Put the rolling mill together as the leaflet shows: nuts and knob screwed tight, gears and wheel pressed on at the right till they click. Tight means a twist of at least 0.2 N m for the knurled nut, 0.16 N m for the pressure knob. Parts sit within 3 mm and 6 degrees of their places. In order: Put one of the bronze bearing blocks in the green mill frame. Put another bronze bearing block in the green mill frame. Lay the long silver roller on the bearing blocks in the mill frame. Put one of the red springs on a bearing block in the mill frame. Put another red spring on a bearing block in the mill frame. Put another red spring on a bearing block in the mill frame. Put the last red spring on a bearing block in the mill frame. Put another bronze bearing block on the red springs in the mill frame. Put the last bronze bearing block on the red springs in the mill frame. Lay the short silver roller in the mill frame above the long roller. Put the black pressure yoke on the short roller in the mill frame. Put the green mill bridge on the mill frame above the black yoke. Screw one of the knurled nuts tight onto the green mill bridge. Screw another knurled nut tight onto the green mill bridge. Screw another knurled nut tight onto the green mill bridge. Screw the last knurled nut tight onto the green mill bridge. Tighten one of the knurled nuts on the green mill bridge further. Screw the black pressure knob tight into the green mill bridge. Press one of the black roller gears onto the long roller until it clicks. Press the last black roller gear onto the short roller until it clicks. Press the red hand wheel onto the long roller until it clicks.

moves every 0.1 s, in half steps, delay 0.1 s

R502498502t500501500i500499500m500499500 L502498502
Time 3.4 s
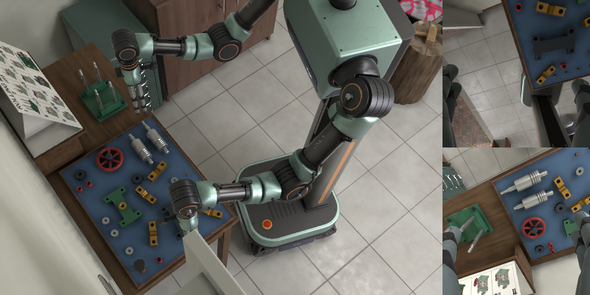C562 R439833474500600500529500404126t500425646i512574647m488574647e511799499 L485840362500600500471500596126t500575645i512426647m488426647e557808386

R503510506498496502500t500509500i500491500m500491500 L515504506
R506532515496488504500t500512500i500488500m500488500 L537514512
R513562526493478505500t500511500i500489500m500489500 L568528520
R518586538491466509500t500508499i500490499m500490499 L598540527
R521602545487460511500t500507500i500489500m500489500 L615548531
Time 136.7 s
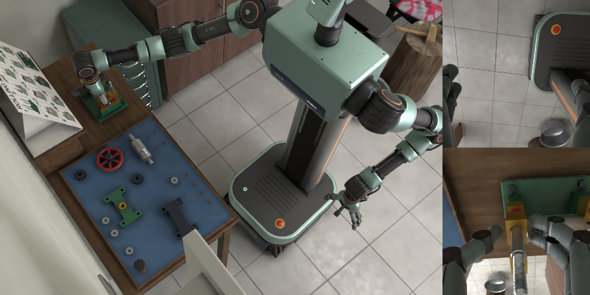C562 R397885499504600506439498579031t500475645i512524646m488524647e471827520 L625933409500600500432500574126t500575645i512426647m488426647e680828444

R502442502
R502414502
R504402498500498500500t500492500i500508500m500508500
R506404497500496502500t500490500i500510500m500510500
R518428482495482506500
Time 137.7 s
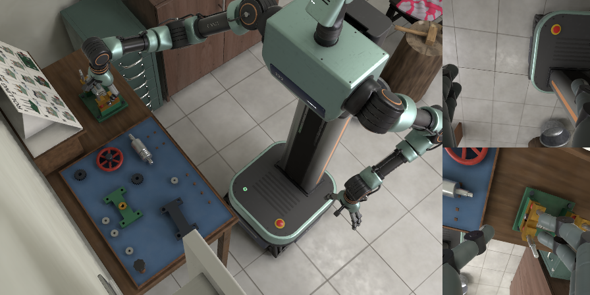C562 R411862485487599499407489536051t500466646i512534647m488534647e478833531 L625933409500600500432500574126t500575645i512426647m488426647e679828444

R578562416503410508500
R574568420506416505500
R569576425508422501500
R564582431508428497500
R550578445507442495500
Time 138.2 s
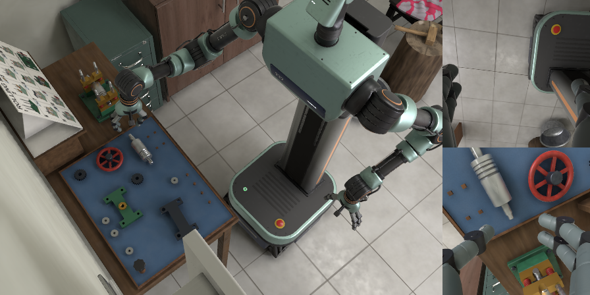C562 R429878465485599493407484466051t500465646i512534647m488534647e491847521 L625933409500600500432500574126t500575645i512426647m488426647e680828444

R534566466504462496500
R516544484500480498500
R506520497500492498500
hold
hold
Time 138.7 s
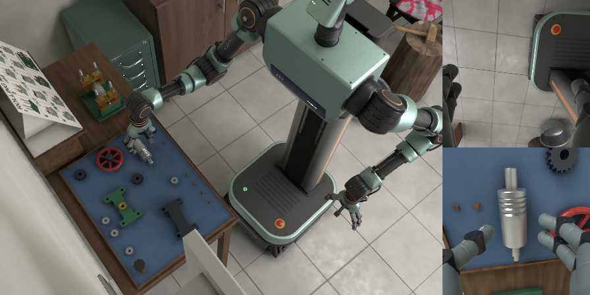C562 R437893457491599493422488438051t500465646i512534647m488534647e500853513 L625933409500600500432500574126t500575645i512426647m488426647e680828444

hold
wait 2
R498498502
hold
R500498502
hold
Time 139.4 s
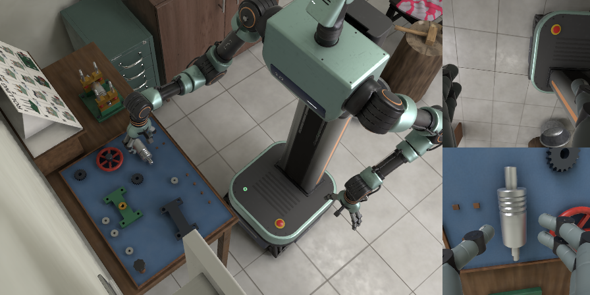C562 R436892457491599492422488438051t500465646i512534647m488534647e499852513 L625933408500600500432500574126t500575645i512426647m488426647e680828444

hold
R502516500
R502534498498500502500
R500542498
R500542500
R502534502
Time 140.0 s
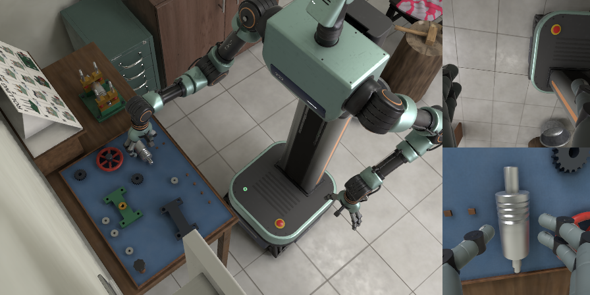C562 R436900456491599492422487439051t500465646i512534647m488534647e501853513 L625933408500600500432500574126t500575645i512426647m488426647e680828444

R502522502
R502510500
hold
R500498500
Rt500504500i500496500m500495500
Rt500512500i500488500m500488500
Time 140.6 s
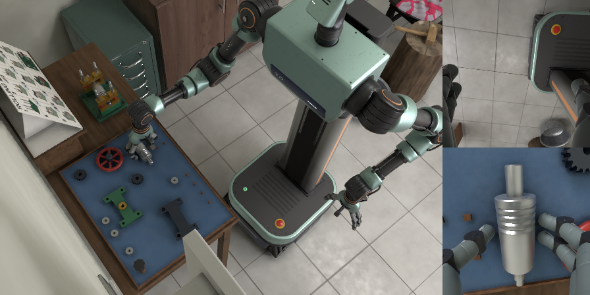C562 R437904456490599492422487439051t500465646i512534647m488534647e502854512 L625933408500600500432500574126t500575645i512426647m488426647e680828444

Rt500506500i500495500m500495500
Rt500508498i500494499m500494498
Rt500516495i500488497m500488496
Rt500525490i500481494m500480493
Rt500525490i500480494m500480494
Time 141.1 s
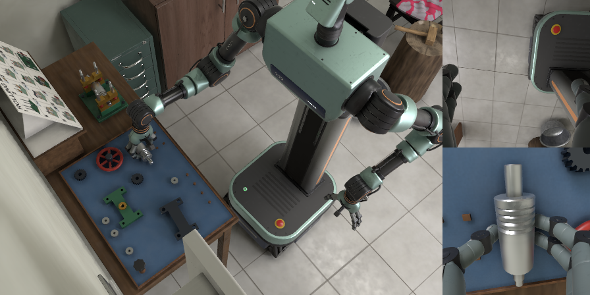C562 R436904456491599492422487439033t500475645i512525646m488525646e502854512 L625933408500600500432500574126t500575645i512426647m488426647e680828444

Rt500526490i500480494m500480494
Rt500525490i500481494
Rm500481494
Rt500524490i500482494
hold
Rt500523491m500482495
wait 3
R502482500i500483495m500483495
R500464502t500522492
R495434507500500500500
R490406519i500483495
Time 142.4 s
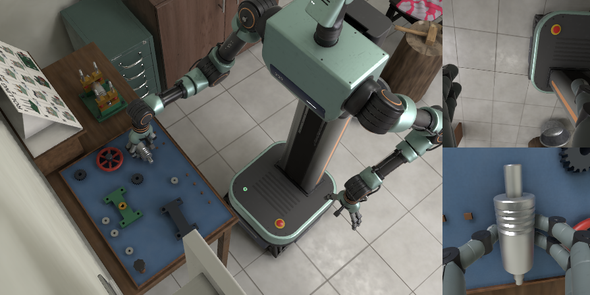C562 R436900456491599492422488439033t500475645i512525646m488525647e501853513 L625933408500600500432500574126t500575645i512426647m488426647e680828444

R478394538502500500500
R464398554502500498500
R450406569502500496500
R443416578503500494500t500521492i500485495m500485495
R440426584503500494500
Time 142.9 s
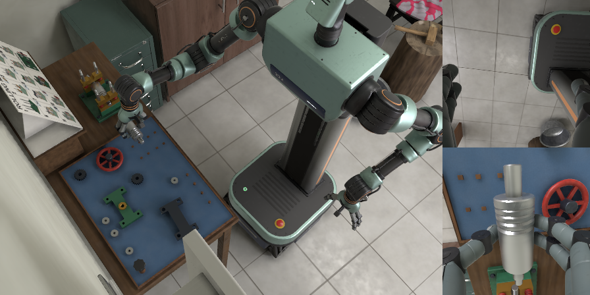C562 R427877469493599493422490438033t500474645i512524646m488524646e485842526 L625933409500600500432500574126t500575645i512426647m488426647e680828444

R440436584502500496500
R438442588504500496500
R438446588504500496500
R436452589504500496500
R435458591504500496500
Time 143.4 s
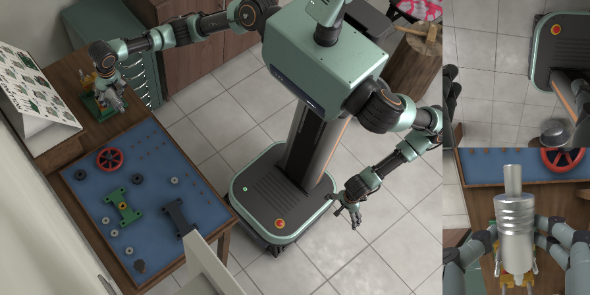C562 R409863492497600496422495438033t500474645i512524646m488524646e474825537 L625933409500600500432500574126t500575645i512426647m488426647e680828444

R435466591
R440478586502500498500
R459496564504500498500
R478510536
R492508513502500500500
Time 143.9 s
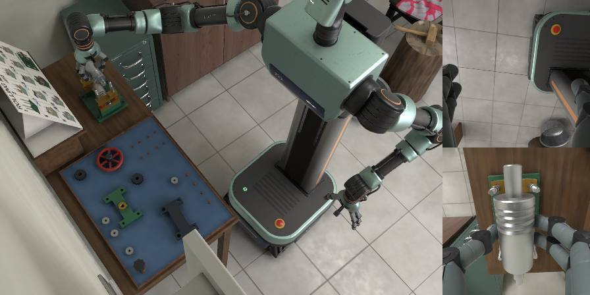C562 R394860513501600498421500438033t500474645i512524646m488524646e468817536 L625933409500600500432500574126t500575645i512426647m488426647e680828444

R502498502
hold
hold
hold
hold
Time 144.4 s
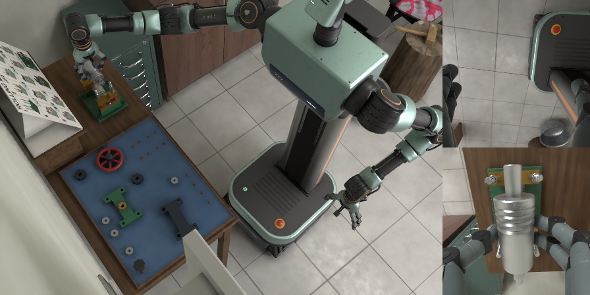C562 R393861514501600499421500438033t500474645i512524646m488524646e468817536 L625933409500600500432500574126t500575645i512426647m488426647e680828444

hold
R506490499
hold
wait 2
R504506498
R504524498502500502500
